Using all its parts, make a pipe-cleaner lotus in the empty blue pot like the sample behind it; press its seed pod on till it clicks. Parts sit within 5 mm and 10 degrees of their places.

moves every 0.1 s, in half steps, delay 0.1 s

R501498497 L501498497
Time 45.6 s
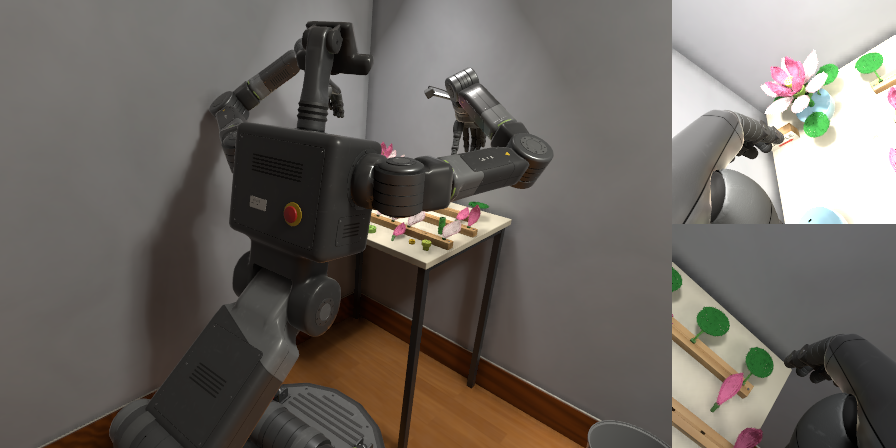C521 R600557560500600500562500579096t515488623i521606624m504606625r487607622l472604602e607545474 L499539608500600500438500421096t515512623i521394624m504394625r487393622l472396602e419535583

R500492496 L500492496
R498482496e496476493 L499482494e508498503
R497466495502500499500e494456487 L497466495502500499500e512490501
R497452495e490440485 L497456495e511478499
R499448494e488440488 L497448495e514472497
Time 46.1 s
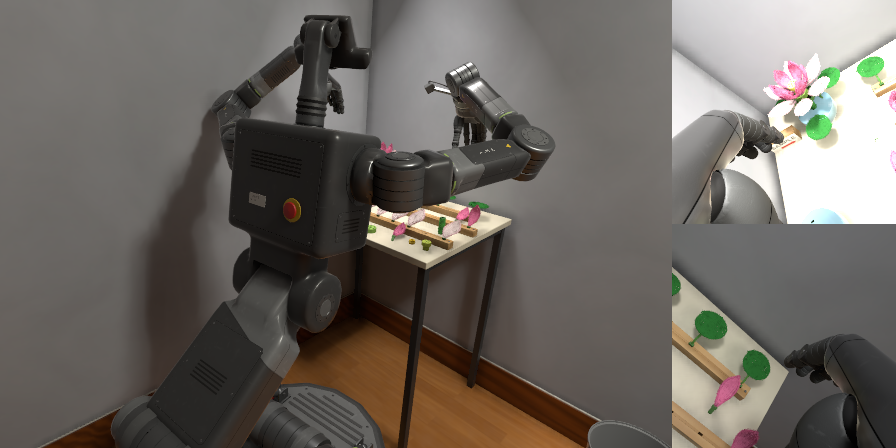C521 R599553560500600500562499579096t515488623i521606624m504606625r487607622l472604602e606540473 L498535608500600500438501421096t515512623i521394624m504394625r487393622l472396602e420534583

R501442497e486434489 L500442496e516464497
R501452497e487442491 L501450497e513464496
R499458498e488448490 L501458497e508468494
R499460498e488450493 L501458497e506464495
R499454498e488448493 L501454497e505462493
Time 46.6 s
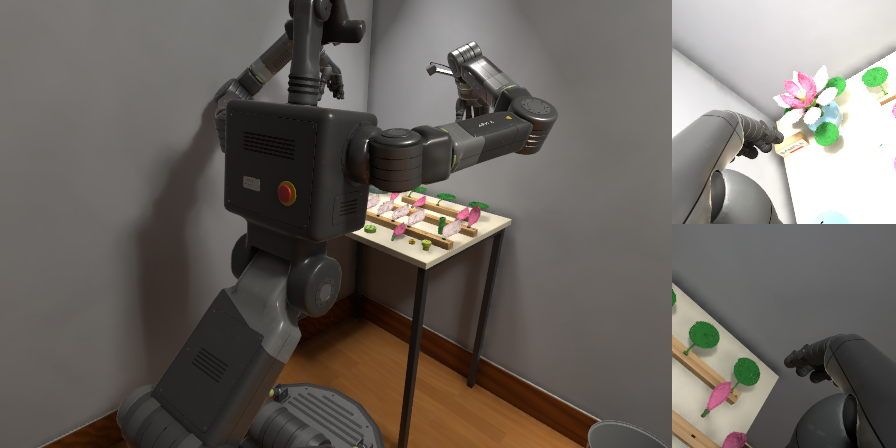C521 R599540560500600500562500578096t515488623i521606624m504606625r487607622l472604602e603525470 L498522607500600500438500421096t515512623i521394624m504394625r487393622l472396602e423526582

R501454497e488448493 L501452497e505460493
R501454497e489446492 L501454497e505460493
R501458497e490450494 L501458497e504464494
R501458497e491452495 L501458497e506466495
R502456499e491452495 L502454499e509464496
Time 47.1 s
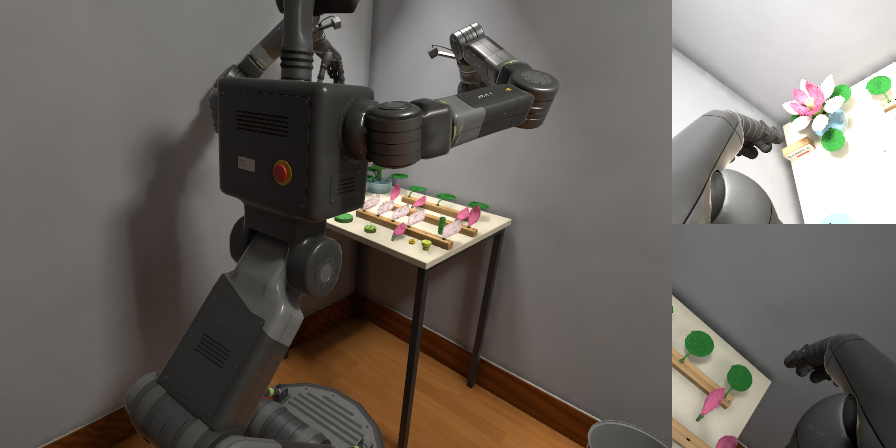C521 R599529560500600500562500579096t515488623i521606624m504606625r487607622l472604602e600512468 L498512607500600500438500421096t515512623i521394624m504394625r487393622l472396602e424516580

R501460497e492454497 L502458499e507466496
R501466497e494462496 L501466497e505470496
R501460497e494456496 L501460497e507468496
R499456498e494448496 L501454497e509464496
R499454498e492446497 L501452497e510462497
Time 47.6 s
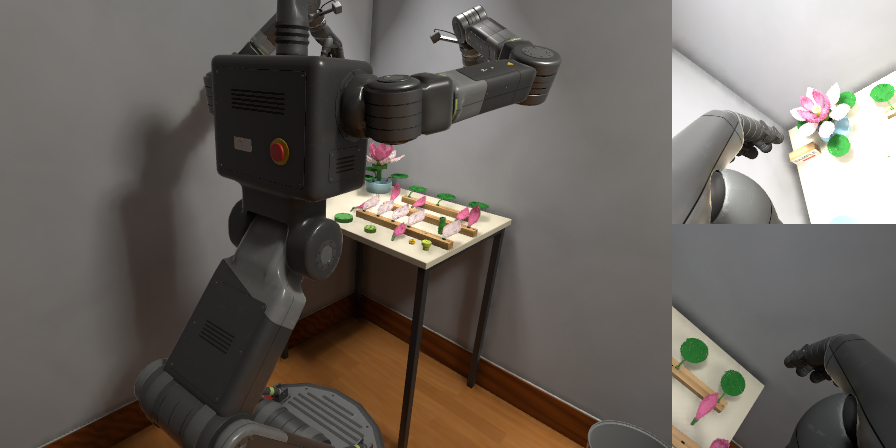C521 R600519560500600500562500578096t515488623i521606624m504606625r487607622l472604602e598500467 L498501608500600500438500421096t515512623i521394624m504394625r487393622l472396602e426507579

R501460497e495452498 L499460498e511468499
R501466497e496458497 L501468497e509474500
R501476497e498466496 L501476497e509482500
Re499480498 L501488497500500500500e511494499
L501496497
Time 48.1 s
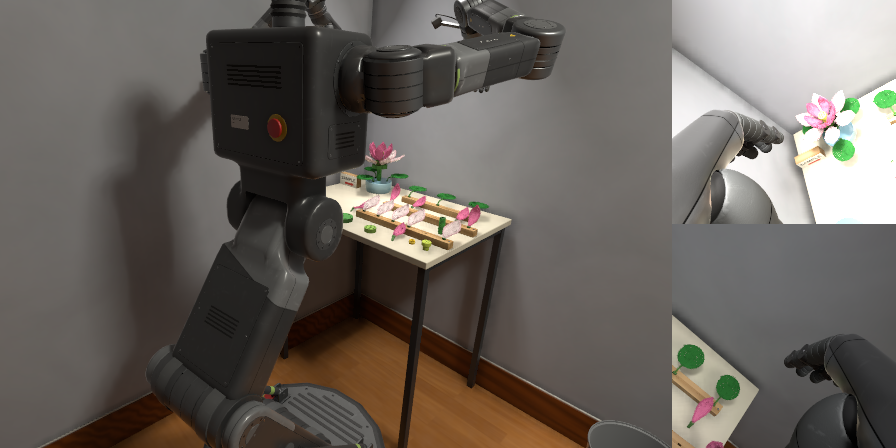C521 R600512560500600500562500579096t515488623i521606624m504606625r487607622l472604602e597488466 L498494608500600500438500421096t515512623i521394624m504394625r487393622l472396602e428499579

R501496497
hold
hold
hold
L514504482503506501500e500496500
